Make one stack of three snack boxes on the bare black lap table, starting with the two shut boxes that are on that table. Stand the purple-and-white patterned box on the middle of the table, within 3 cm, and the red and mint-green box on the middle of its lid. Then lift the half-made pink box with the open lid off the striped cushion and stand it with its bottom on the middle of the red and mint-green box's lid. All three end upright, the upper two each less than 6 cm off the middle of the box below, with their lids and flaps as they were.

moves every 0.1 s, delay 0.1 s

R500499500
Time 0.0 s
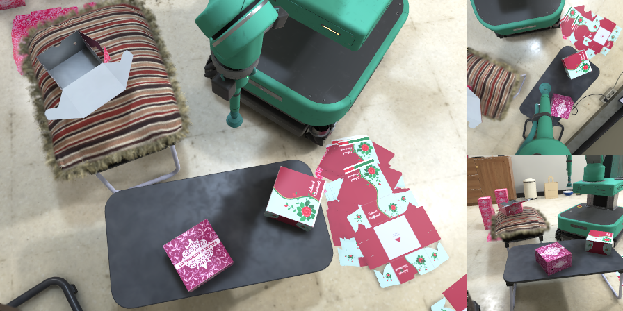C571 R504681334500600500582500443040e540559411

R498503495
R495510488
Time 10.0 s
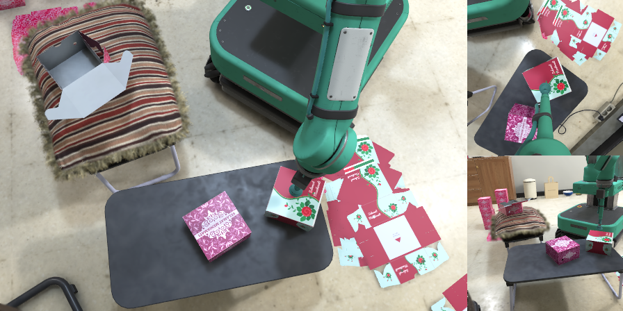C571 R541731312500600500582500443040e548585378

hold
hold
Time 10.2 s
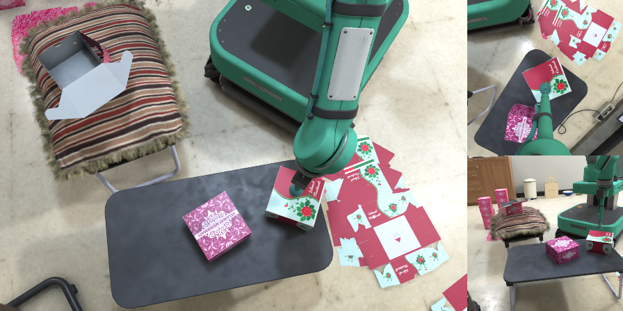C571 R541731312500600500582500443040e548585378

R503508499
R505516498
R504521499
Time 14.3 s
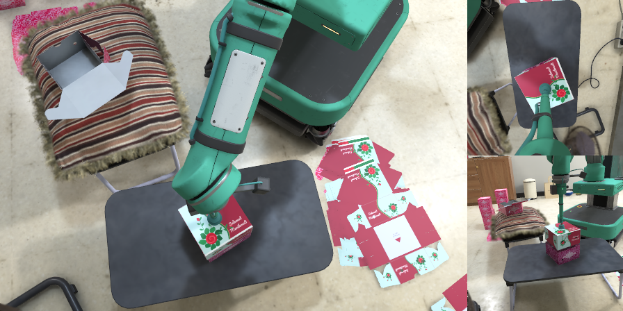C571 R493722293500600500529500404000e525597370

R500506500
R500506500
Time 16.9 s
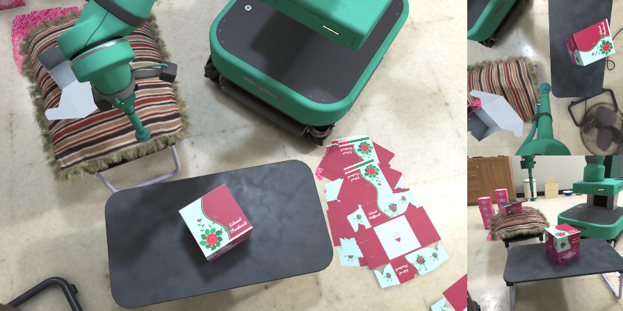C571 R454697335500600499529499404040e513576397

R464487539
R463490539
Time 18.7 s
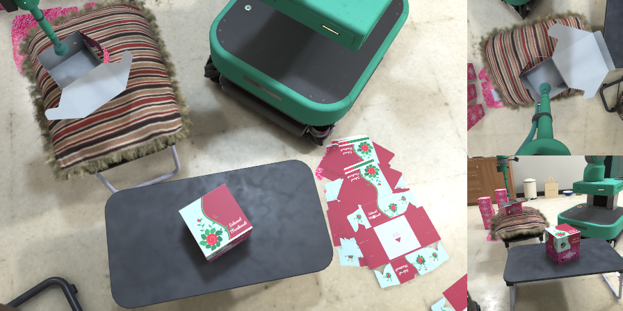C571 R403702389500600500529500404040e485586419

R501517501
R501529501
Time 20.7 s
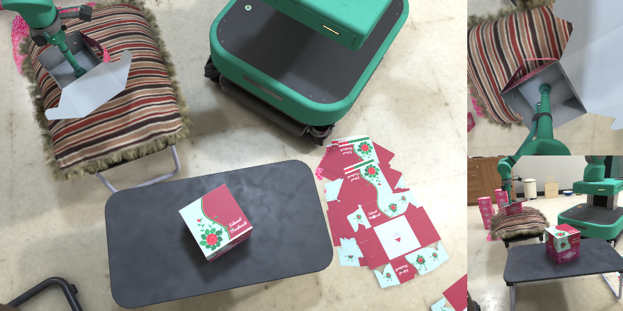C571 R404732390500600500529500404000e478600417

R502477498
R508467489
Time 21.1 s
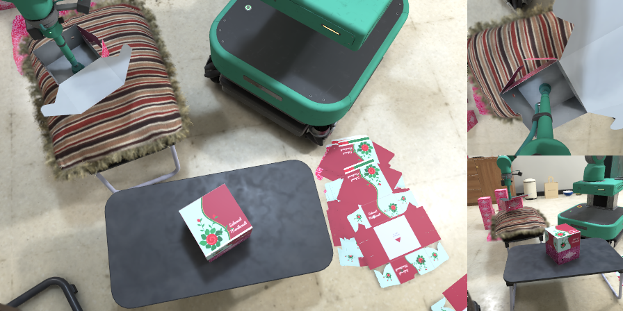C571 R405724389499600500529500404000e481595417

R534491463500501499500
R537499460
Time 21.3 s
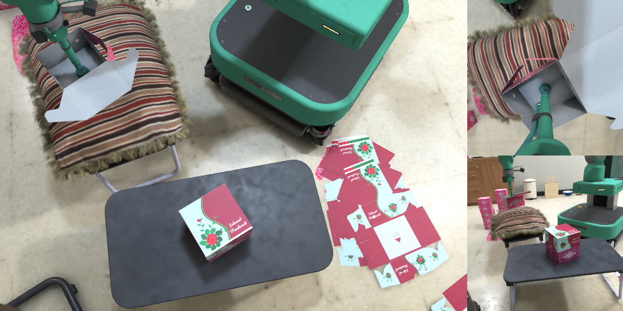C571 R413718380499600500529500404000e486590414

R537499459500502499500
R537500459
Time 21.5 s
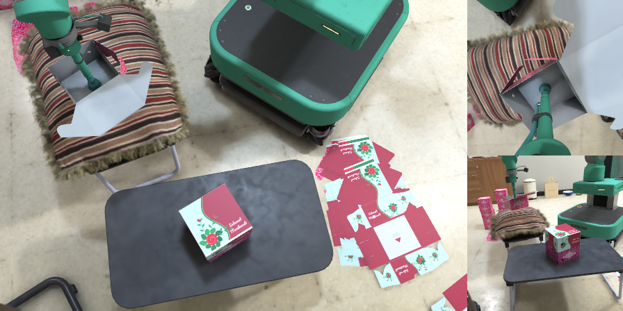C571 R421718371500600500528501404000e490587410

R536500459499502500500
R536500459499502500500
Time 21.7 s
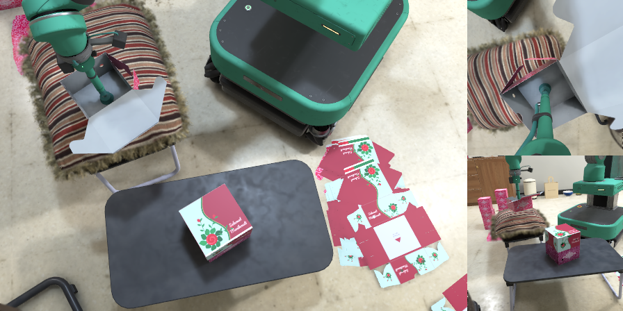C571 R430718362500600501527501404000e494586406

R537499460499502499500
R537500460499502499500
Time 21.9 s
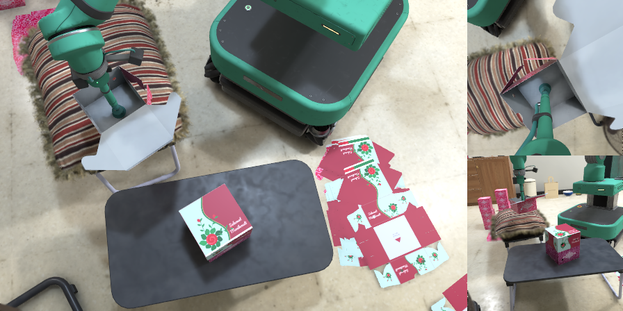C571 R438718353499600501525501403000e499585402

R536500460499502499500
R536500460500502500500
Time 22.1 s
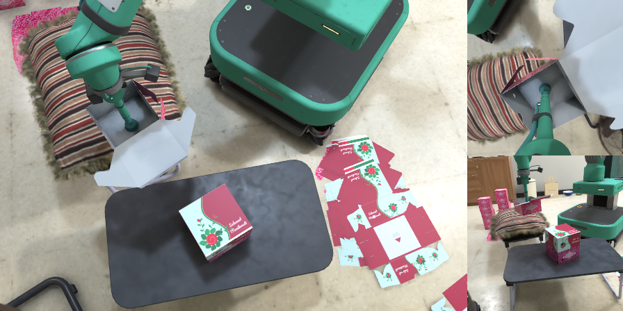C571 R444717347500600500524500403000e503585398

R537500459500502500500
R537500459499502499500
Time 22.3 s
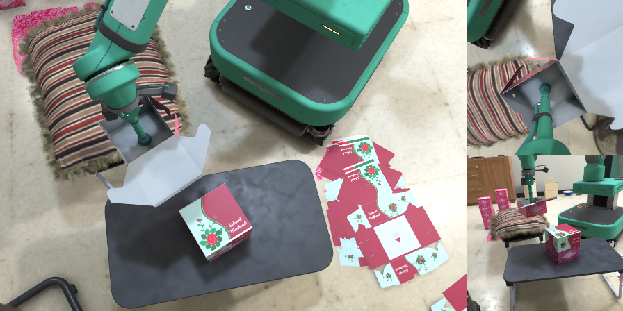C571 R454717336499600501522501402000e507585393

R537500460499502499500
R536499460
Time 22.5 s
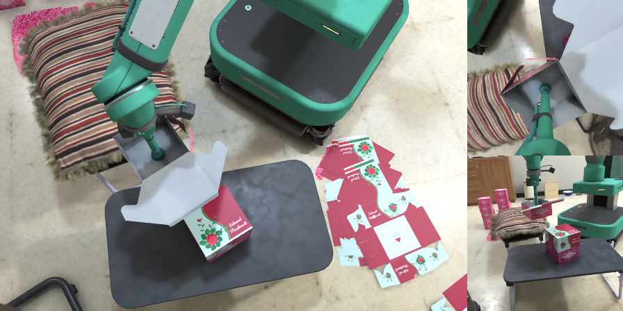C571 R463718327500600501520501402000e510586389

R536500459499501500500
R536500459499502500500
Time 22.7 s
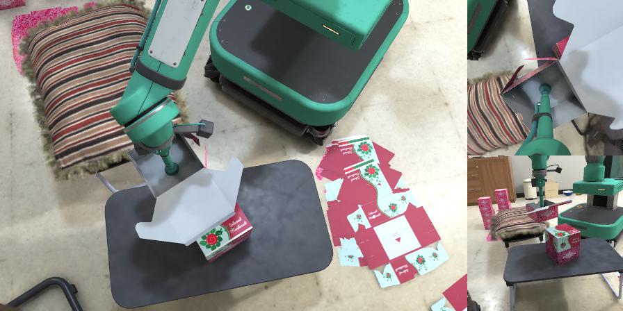C571 R469717320500600501520501402000e514587385

R537500460
R536502461
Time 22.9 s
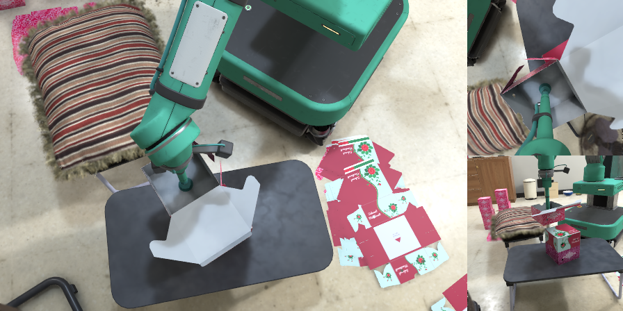C571 R479717309499600501518501402000e518589380

R533504463
R525508471
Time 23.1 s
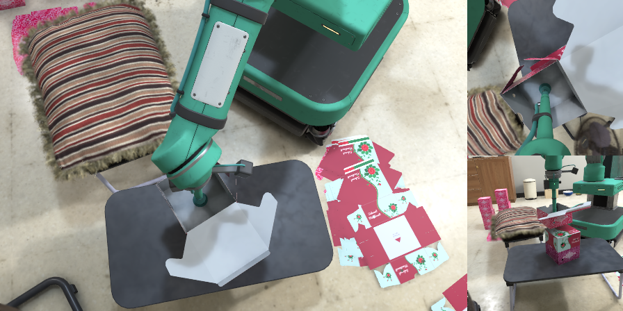C571 R487718300499600501518501402000e522591375

R517512481
R509508490
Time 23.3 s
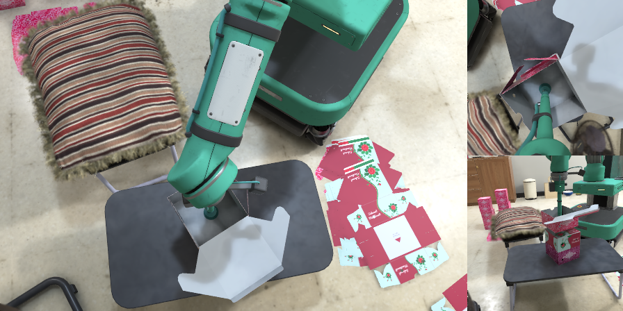C571 R492720295500600501518501402000e524595371

hold
hold
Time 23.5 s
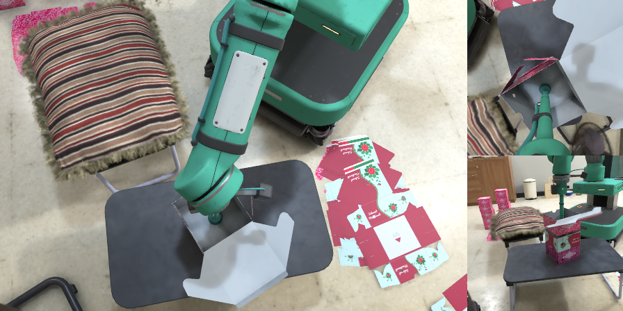C571 R493722293500600501518501402000e525597370

hold
hold
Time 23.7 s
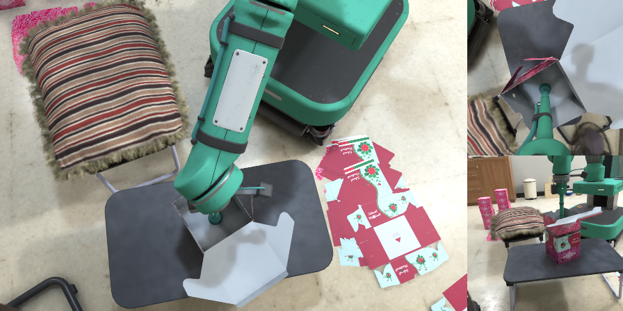C571 R493722293500600500518500402000e525596370

hold
R499501500
hold
R499500500
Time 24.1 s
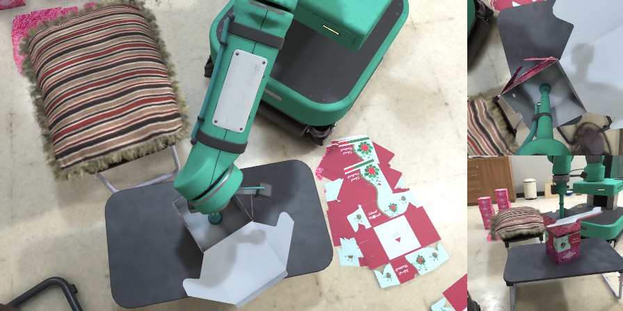C571 R493722293500600500518500402000e525596370

hold
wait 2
R500503500
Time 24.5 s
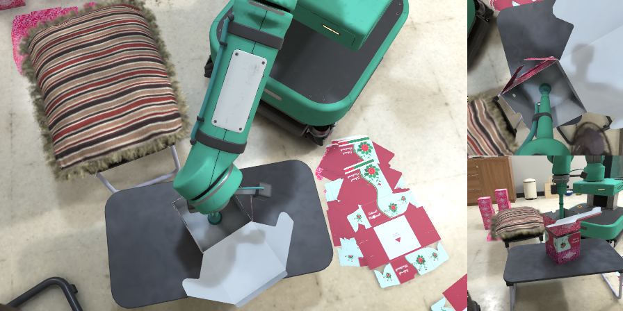C571 R493722293500600500518500402000e525596370

R500506500
R500507500
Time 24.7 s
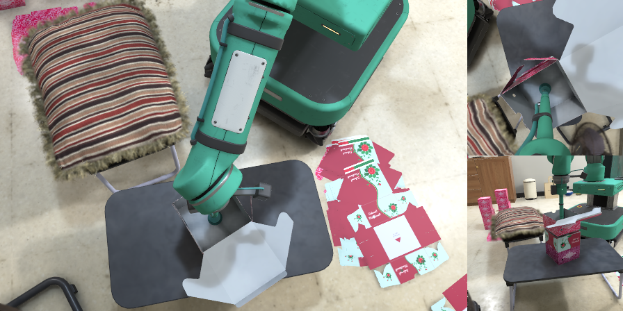C571 R493723293500600500518500402000e525597370

R500504500
R500503500
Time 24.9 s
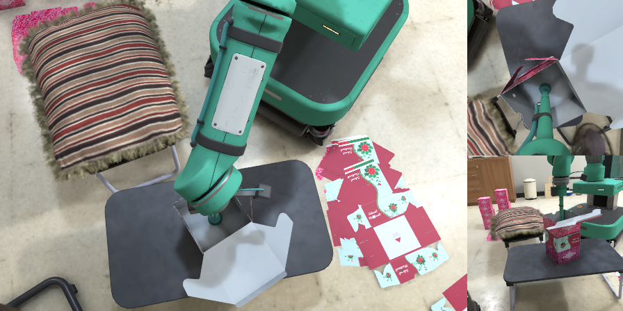C571 R493724293500600500518500402000e525598369

hold
hold
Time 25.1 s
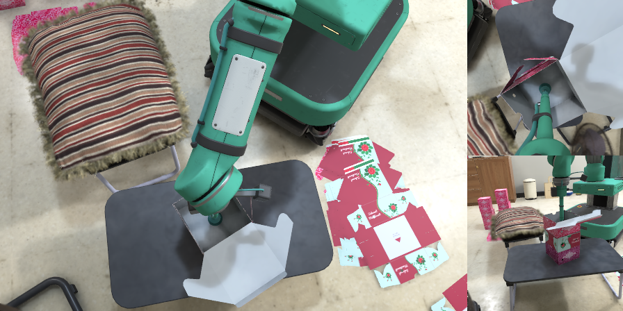C571 R493724293499600500518500402000e525598369

hold
R500501500500500499530
hold
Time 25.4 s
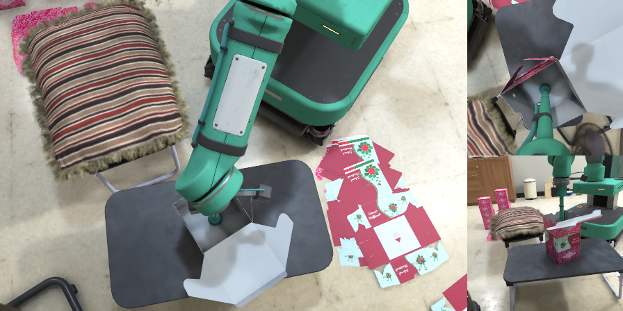C571 R493724293499600500518500402000e525598369

hold
hold
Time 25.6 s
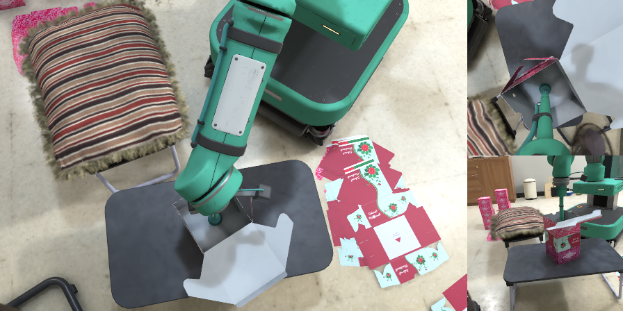C571 R493724293500600500518500402000e525598369

hold
hold
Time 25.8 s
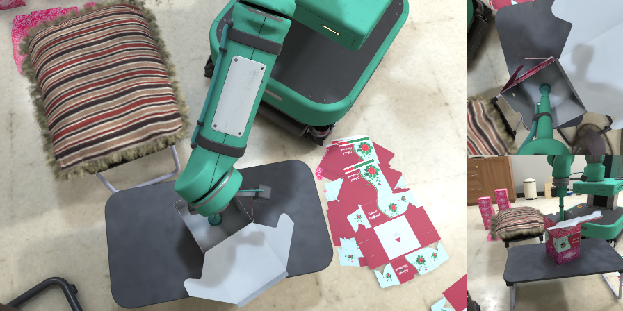C571 R493725293500600500518500402040e525598369

R499494500
R499486500
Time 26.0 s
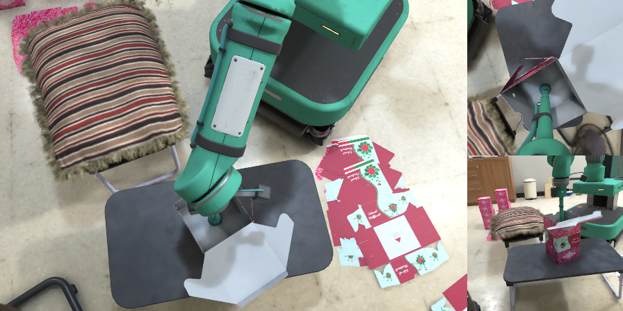C571 R493725293500600500518500402040e525598369

R500474501
R500462501
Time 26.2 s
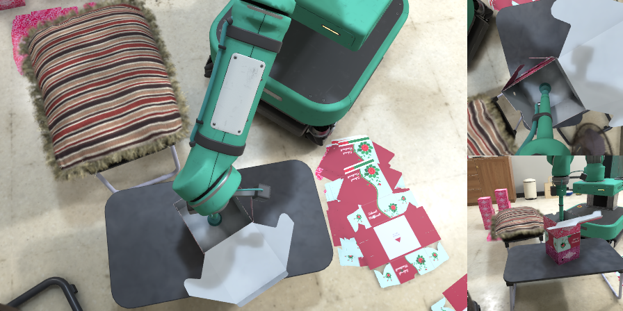C571 R493722293500600500518500402040e525597370

R500455500
R501453502
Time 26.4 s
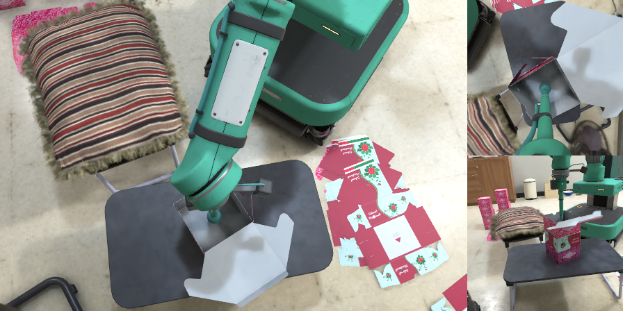C571 R493715293500600500518500402040e526592372

R503454507
R505457514
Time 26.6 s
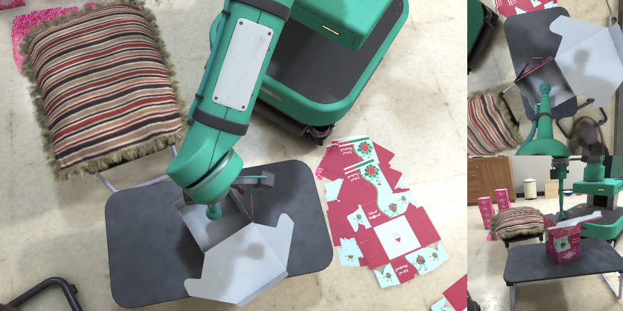C571 R493707293500600499518499402040e527587375

R507466518
R507476517
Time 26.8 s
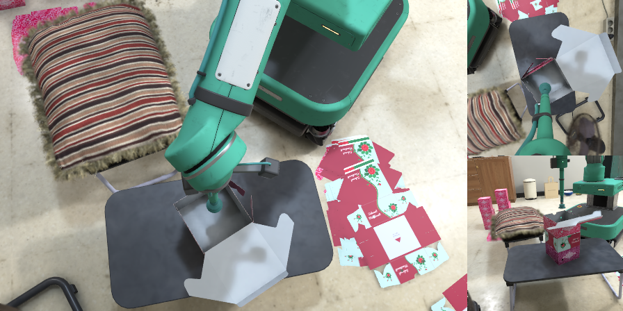C571 R494697295500600499518499402040e529582379

R505486512
hold
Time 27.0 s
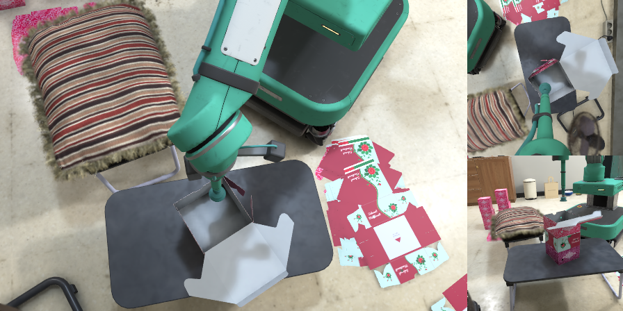C571 R496690300500600499518499402040e530577383

hold
hold
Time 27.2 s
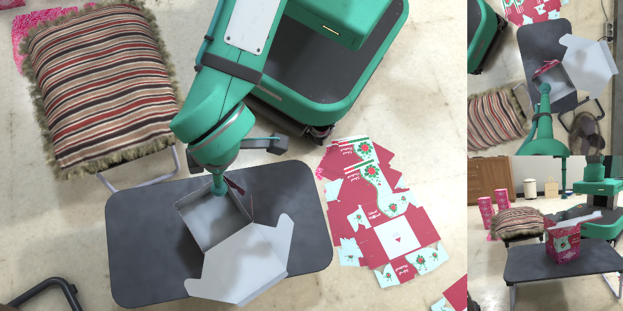C571 R496689301500600500518500402040e531576384

hold
hold
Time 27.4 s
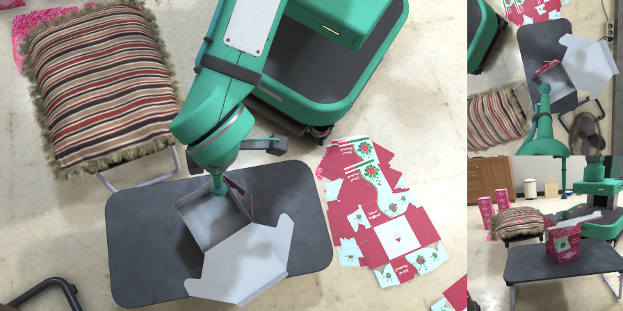C571 R496689301500600500518500402040e531576384

hold
R501498501
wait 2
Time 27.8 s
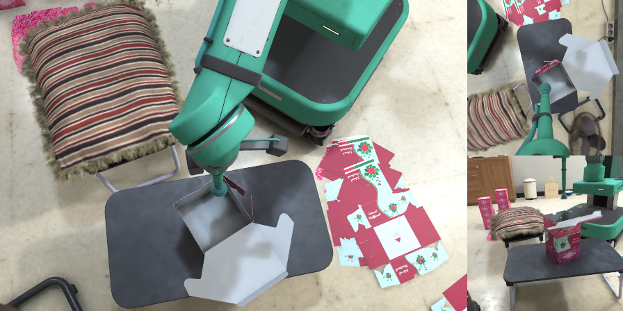C571 R497689301500600500518500402040e531576384

hold
hold
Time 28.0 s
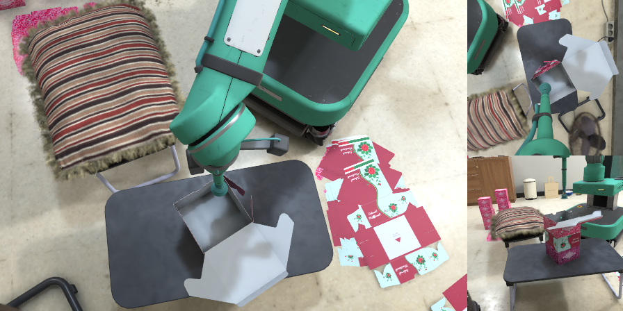C571 R497688301500600500518500402040e531576384

hold
hold
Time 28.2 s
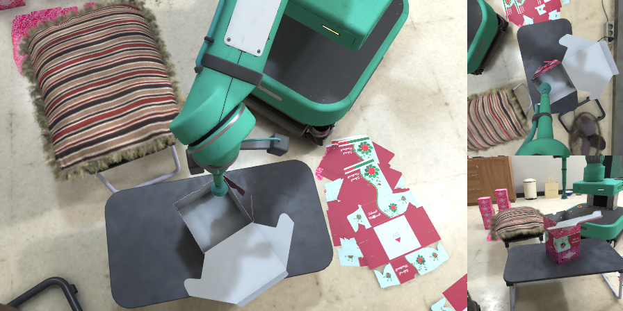C571 R497689301500600500518500402040e531576384

hold
hold
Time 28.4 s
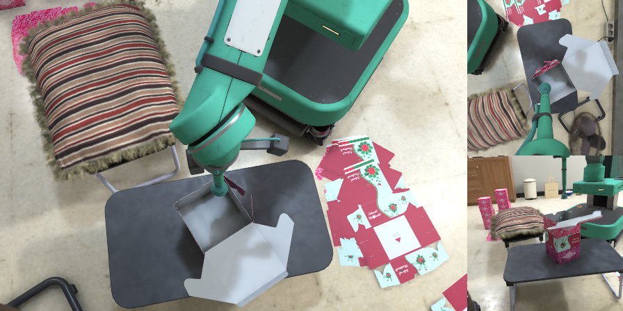C571 R497689301500600500518500402040e531576384

hold
hold
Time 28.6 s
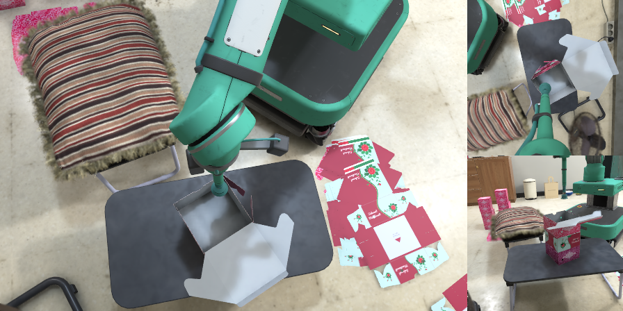C571 R497689301500600500518500402040e531576384

done
